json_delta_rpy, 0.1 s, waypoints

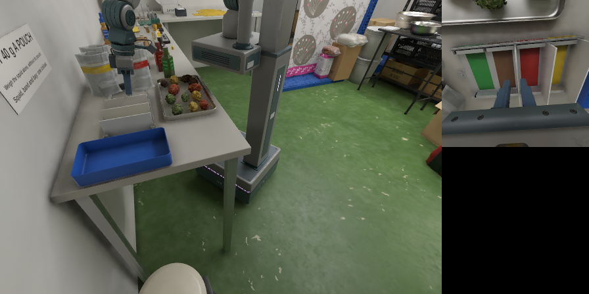R 97 608 918, 9 14 -99, -85 52 0, 18. Base. Camera -574 931 1236, 46 -59 -66, -78 -62 0

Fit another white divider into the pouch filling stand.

{"arm": {"position": {"x": 28.9, "y": -12.9, "z": 44.8}, "rotation": {"roll": 0.5, "pitch": 0.0, "yaw": -0.1}}, "base": {"forward": -0.1, "left": 0.0, "turn_left": 0.1}}
